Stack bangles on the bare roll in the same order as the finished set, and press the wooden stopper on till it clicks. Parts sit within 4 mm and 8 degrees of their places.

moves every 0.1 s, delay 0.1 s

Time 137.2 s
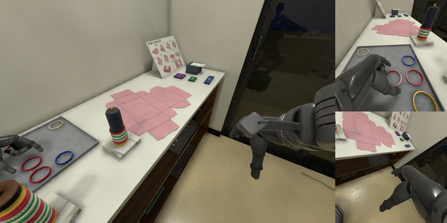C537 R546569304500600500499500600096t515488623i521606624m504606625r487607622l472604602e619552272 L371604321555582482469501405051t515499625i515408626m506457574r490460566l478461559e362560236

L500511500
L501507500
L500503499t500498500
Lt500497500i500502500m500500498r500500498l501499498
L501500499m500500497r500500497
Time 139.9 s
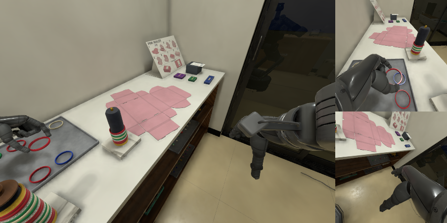C537 R546568304500600500499500600096t515488623i521606624m504606625r487607622l472604602e619551272 L389584327556581482471500404036t515489625i515418626m506456568r490459561l479460555e362557237

L547464514500499499500
L549467514500498499500
L550470514e507496523
L551473515500498498500e508494524
L552476515
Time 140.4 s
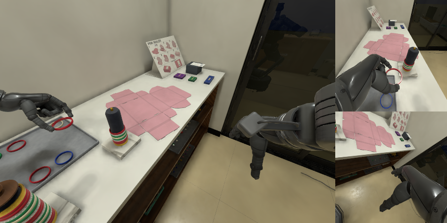C537 R546569304500600500499500600096t515488623i521606624m504606625r487607622l472604602e619552272 L412568335557580484473500404036t515489625i515418626m506456568r490459561l479460555e365556246

L553479515500498499500
L553481516500498499500
L553483516
L547488513500499499500
L537492510501499499500t499496500
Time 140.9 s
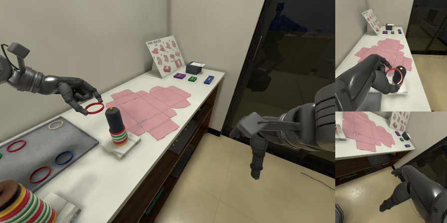C537 R546568303500600500499500600096t515488623i521606624m504606625r487607622l472604602e619551271 L438559343559579484475500403036t515489625i515418626m506456568r490459561l479460555e371554261

L525497506
L515499503500499499500
L507500501500499499500
L503500500
hold
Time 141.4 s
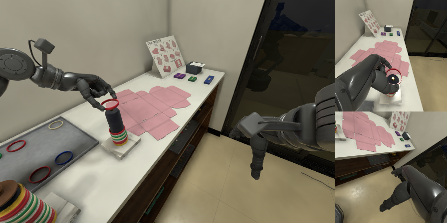C537 R546568303500600500499500600096t515488623i521606624m504606625r487607622l472604602e619551271 L448558346561578486477500403036t514488625i515418626m506456568r490459561l479460555e375553268

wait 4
L499499499
hold
hold
hold
L500508498
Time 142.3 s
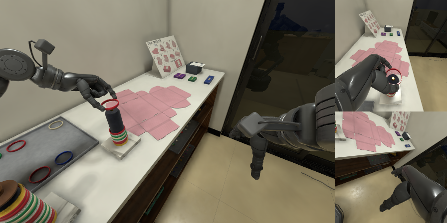C537 R546568303500600500499500600096t515488623i521606624m504606625r487607622l472604602e619551271 L447558346561578486477500403036t514488625i515418626m506456568r490459561l479460555e375554267

L500516498
L500521498e497505495
L500519499
L500520499t501496500
L500524499
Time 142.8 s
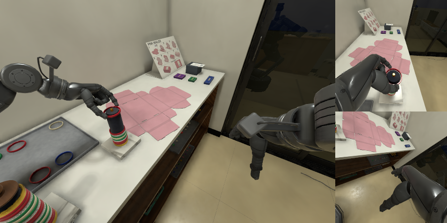C537 R546569304500600500499500600096t515488623i521606624m504606625r487607622l472604602e619552271 L447567346561578486477500403036t514488625i515418626m506456568r490459561l479460555e374556266

L500528499
L500531499
L500530499
L500526499
L501518499
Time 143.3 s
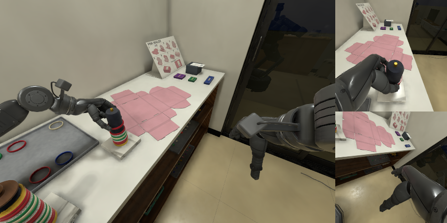C537 R546569304500600500499500600096t515488623i521606624m504606625r487607622l472604602e619552271 L447582346561578486477500403036t515488625i515418626m506456568r490459561l479460555e373561263

L501512499
hold
L500501499500500501500
hold
hold
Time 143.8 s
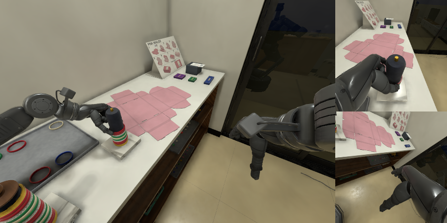C537 R546569304500600500499500600096t515488623i521606624m504606625r487607622l472604602e619552271 L447586346560578486477500403036t516488625i515418626m506456568r490459561l479460555e373564263

Lt499496499
Lt499499500i500500501
Lt499507501i500491501m500500502
Lt500513501i500482500m500500504r500500502l500500501
Lt500520499i500481498m500500505r500501504l500500502
Lt500517497i500489498m500500504r500501505l500501503
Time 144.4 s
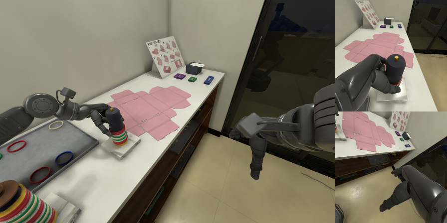C537 R546569304500600500499500600096t515488623i521606624m504606625r487607622l472604602e619552271 L447586346560579486477500403053t515498626i515404626m506457571r490459562l479460556e373563263

Li501494498r500501503
L501499499i500497499l500500502
Lm500500501
Li500499500
Lm500499502
Lt500490502i500510502m500500501
L500498499t500485501i500512502
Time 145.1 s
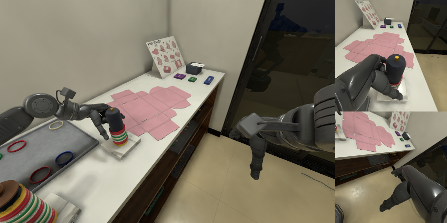C537 R546569304500600500499500600096t515488623i521606624m504606625r487607622l472604602e619552271 L447586346560579486477500403072t515512623i515394624m506457574r491460566l478461559e373563263

L498495499t500485498i500511501
L496490500t500488493i500510495
L494483501t500493492i500511489
L496473500t500497495i500505493e500489503
L499461500t500498496i500502496e501483505
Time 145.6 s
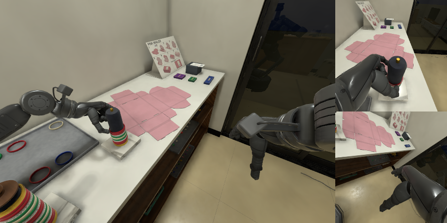C537 R546569304500600500499500600096t515488623i521606624m504606625r487607622l472604602e619552271 L446583346560579486477500403041t515492618i515415621m506457575r491460566l478461559e373563263

L500449499t500495497i500502501m500500498r499499499l501500499
L494448496500498501500t500499497i500501497m500500499r499500500l501500500
L479456489499495503500t500498499i500502499
L463473482499491505500t500499500i500502500m500500498r500500498l500500499
L451488477499490506500t500501500i500500499m500500501r500500501l500500501
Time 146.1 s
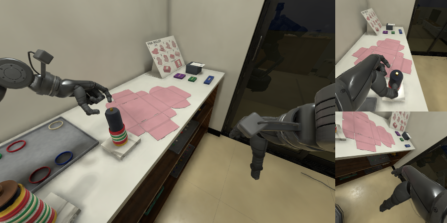C537 R546569303500600500499500600096t515488623i521606624m504606625r487607622l472604602e618551271 L442562345559579487480499402036t515488614i515418615m506457574r490460566l479461559e372554263

L447500475499489506500i500499498r500500501
L446505475498490506500
L447506475498490507500
L447506476498490507500
L448506476499490506500
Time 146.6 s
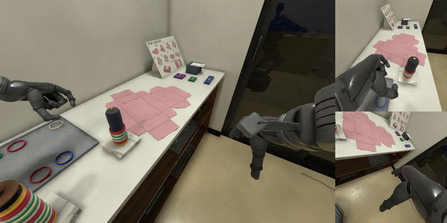C537 R546569304500600500499500600096t515488623i521606624m504606625r487607622l472604602e619552272 L416561334552585496498496400037t515489614i515417614m506457574r490460566l479461560e364552245

L448507475499490506500
L448509475499490507500
L448511476498489507500
L449513477498489506500
L450516477499490506500
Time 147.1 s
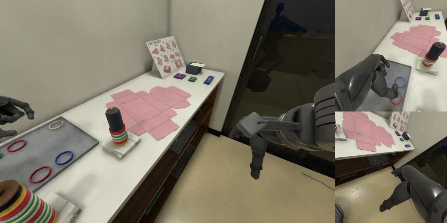C537 R546569304500600500499500600096t515488623i521606624m504606625r487607622l472604602e619552272 L389566322543590502517495402037t515489614i515417614m506457574r490460566l479461560e361551225

L450520476499490507500e501497466
L452523477499490507500e502499470
L454526478499489507500
L456529479499489506500
L458533480498489507500
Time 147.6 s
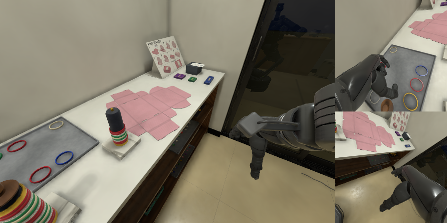C537 R546569304500600500499500600096t515488623i521606624m504606625r487607622l472604602e619552272 L364577312532594508535496406037t515489614i515417614m506457574r490460566l479461560e361550209

L459535481498490507500
L462538483499490507500
L465539484499489506500
L471537486499490506500
L479530489499491505500
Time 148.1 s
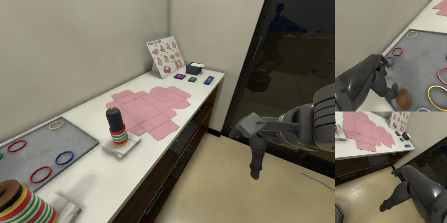C537 R546569304500600500499500600096t515488623i521606624m504606625r487607622l472604602e619552272 L344596303521597510551498414037t515489614i515417614m506457574r490460566l479461560e363547200

L487522493499494504500
L493513496500496503500
L496506498e500503500
hold
hold
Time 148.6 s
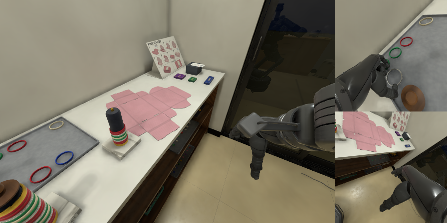C537 R546569304500600500499500600096t515488623i521606624m504606625r487607622l472604602e619552272 L336606299514598511559500420037t515489614i515417614m506457574r490460566l479461560e364546199

hold
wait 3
L502499500
L502499501
hold
hold
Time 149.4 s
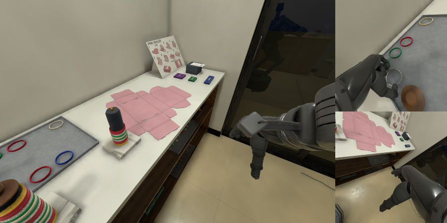C537 R546568304500600500499500600096t515488623i521606624m504606625r487607622l472604602e619552272 L336606299514598511559500420037t515489614i515417614m506457574r490460566l479461560e364547199

hold
L501506499
L501512498
L501513498
L501507500
hold
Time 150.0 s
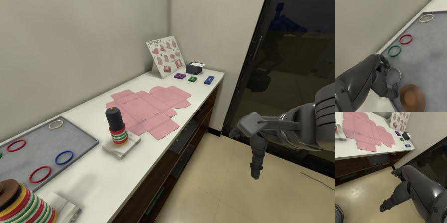C537 R546568304500600500499500600096t515488623i521606624m504606625r487607622l472604602e619552272 L336610299514598511559500420037t515489614i515417614m506457574r490460566l479461560e364547200

L501500500
hold
hold
L501501500t501495494i501505494
L501502500
Lt500498499i500500501
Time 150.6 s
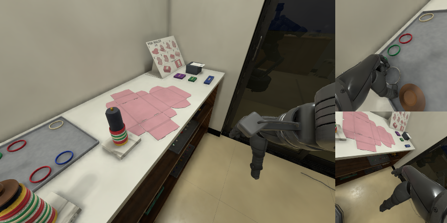C537 R546568304500600500499500600096t515488623i521606624m504606625r487607622l472604602e619552272 L336611299514598510559500420036t516488612i516418613m506457574r490460566l479461560e363547200

Lt499499503i500502503m500500499r500500499l500500499
Lt499498504i500503503m500500497r500500497l500500497
L501500500499500500500t499497501i500506499
L501501500t500496499m500500497r500500497l501500497
Lm500500497r500500497l501499498
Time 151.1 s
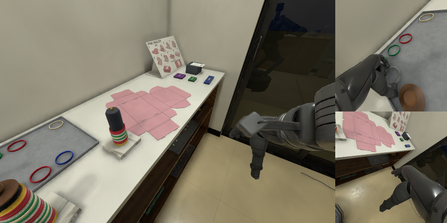C537 R546568304500600500499500600096t515488623i521606624m504606625r487607622l472604602e619552272 L336611299514598511559500420033t515486612i516420612m506457572r490460564l478461557e363547200

L501499499m500500497r500499498l501499498
L501496499
L501491499
L503485500m500499498r500499498l500500499
L510484502500503500500t500495500i501504499
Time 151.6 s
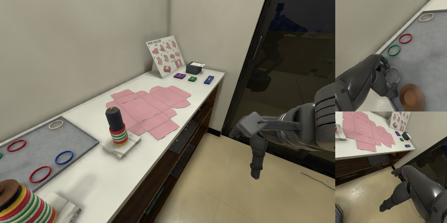C537 R546568304500600500499500600096t515488623i521606624m504606625r487607622l472604602e619552272 L336610299514599510559500420032t515486611i515421612m506457568r490460561l479460555e364546200

L520486504500507500500i501505499m500499498r500499498l500499498
L532489507500512500500t500494499i501506498m500500497r500499498
L542490510500515500500t500493499m500500497r500499498l500499498
L551493511500517500500r500499498e499503502
L555495512500517500500r500499498l500500498e498505506
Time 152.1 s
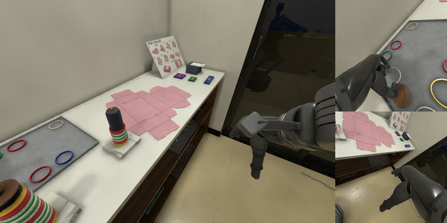C537 R546568304500600500499500600096t515488623i521606624m504606625r487607622l472604602e619552272 L348604302515599508547500412033t515486611i516421611m506456564r490458558l478459553e364546199

L557497512500517500500
L557498513500517500500
L556499513500517499500
L554501512500517499500
L544504509500514499500
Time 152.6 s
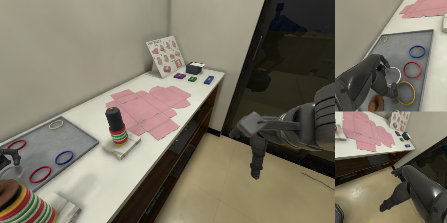C537 R546568304500600500499500600096t515488623i521606624m504606625r487607622l472604602e619552272 L375603308516599503520500402033t515486611i516421611m506456564r490457556l478459551e362548205

L532507506500511500500
L518509503500507500500
L507509501500504500500
L501507500
L500504500
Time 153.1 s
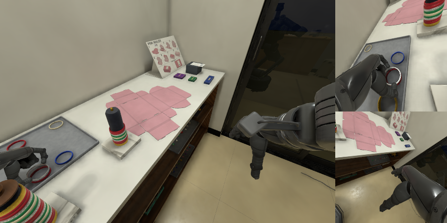C537 R546568304500600500499500600096t515488623i521606624m504606625r487607622l472604602e619551272 L389606311517599500503499400033t515486611i516421611m506456564r490457556l478459551e361549211

L501502499
hold
hold
L500499500
hold
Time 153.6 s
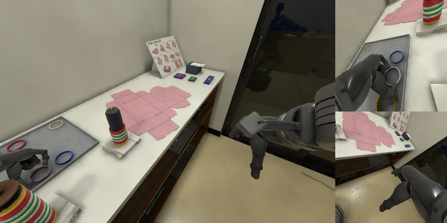C537 R546568304500600500499500600096t515488623i521606624m504606625r487607622l472604602e619552272 L389608311517599500502500400033t515486611i516421611m506456564r490457556l478459551e361549211

Lt501494500i500505501m500499499
Lt502499505i499498508m500500501
Lt502509511i499486513m500501505r500501502l500500501
L501500499500500500500t500521511i499476510m500500506r500502506l501502502
Lt498523507i501480504m500500506r500501505l500501504
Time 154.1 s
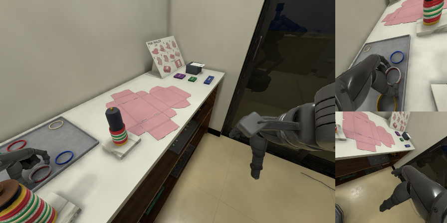C537 R546568304500600500499500600096t515488623i521606624m504606625r487607622l472604602e619552272 L389608311517599500502500400042t517491620i514411623m506456567r490458557l478459551e361549212

Lt499516501i501491500m500500506r500501507l501502507
Lt500508499i501497500m500501505
Lt500504499i500498500r500501503
Lt501504499r500500501l500500502
Lt501504499
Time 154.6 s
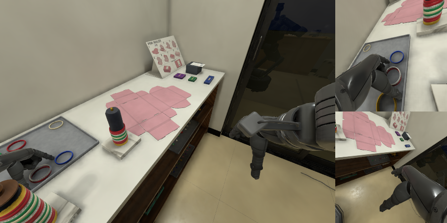C537 R546568304500600500499500600096t515488623i521606624m504606625r487607622l472604602e619552272 L389608311517599500502500400069t514510624i515395624m506457574r490460565l479461559e361549211

L500499499500500498500t501492501i500504501
L500499499500500495500t502486501i500509501
L499499499500500492500t501486501i500512501
L498498499500500488500t500496500i500507499
L496498499501500485500t500497500
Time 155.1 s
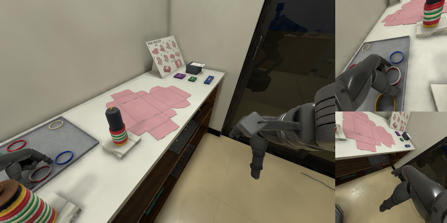C537 R546568304500600500499500600096t515488623i521606624m504606625r487607622l472604602e619552272 L389608311525597500502500400050t515497625i515408627m506457574r490460566l479461560e361549211

L496498499501500484500t500495500i500496500
L496498500500500485500t500490500i500502501m500500498r500500499l500500499
L497498500500500485500t500499500i500502500m499500500r499500500l501500500
L498499500501500486500t500503500i500500499l501500500
L499499500501499488500i500500499m500500501r500500501
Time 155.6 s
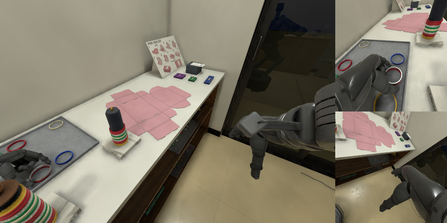C537 R546568304500600500499500600096t515488623i521606624m504606625r487607622l472604602e619552272 L388607311550587501502500400043t515492625i515411626m506457573r490460565l479461559e361550210

L499499500500499493500t500498500
L500499499500500497500t500491500i500507501m501500498r500500498l500499498
Lt500500499i500501500m500500501r500501500l499500500
Lt500504500m500500501r500500501l500500501
L501499500r500500501
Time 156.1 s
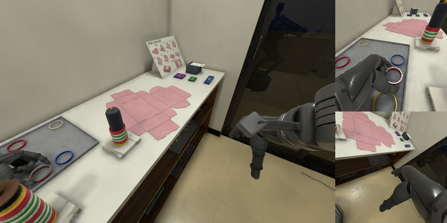C537 R546568304500600500499500600096t515488623i521606624m504606625r487607622l472604602e619552272 L387607311557582502502500400041t515491624i515413626m506457574r490460565l478461559e361550210

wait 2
L501499500t500498500i500502500
L501499501t500492500i500504500
Lt500491500i500505500
Lt500497500i500505500
Lt500498500i500505500
